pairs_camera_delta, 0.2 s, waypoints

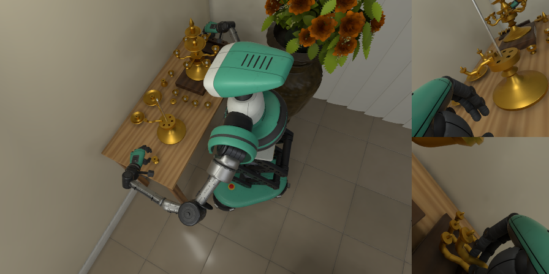R 16 -674 1686, -10 9 99, -92 -38 -6, 6, tips 15 35 124, 23 56 125, 6 56 125, -10 41 58, -21 40 52. L -295 95 1305, 24 5 97, 10 99 -7, 22, tips 15 -28 124, 24 -65 125, 7 -66 125, -10 -40 66, -21 -39 59. Base. Camera 2022, -9 -44 -89

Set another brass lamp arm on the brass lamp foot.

R: position x=-19 y=-16 z=-46 rotation rx=-1.8 ry=-6.0 rz=-1.3 grip=-6 thumb thumb_x=+2 thumb_y=+19 thumb_z=-8 index index_x=-1 index_y=-9 index_z=-4 middle middle_x=+0 middle_y=-8 middle_z=-5 ring ring_x=+0 ring_y=+0 ring_z=+0 little little_x=+0 little_y=+1 little_z=-1 | L: position x=+0 y=+0 z=+0 grip=-1 thumb thumb_x=+0 thumb_y=+0 thumb_z=+0 index index_x=+0 index_y=+0 index_z=+0 middle middle_x=+0 middle_y=+0 middle_z=+0 ring ring_x=+0 ring_y=+0 ring_z=+0 little little_x=+0 little_y=+0 little_z=+0 | base forward=+0 left=+0 turn_left=+0.0
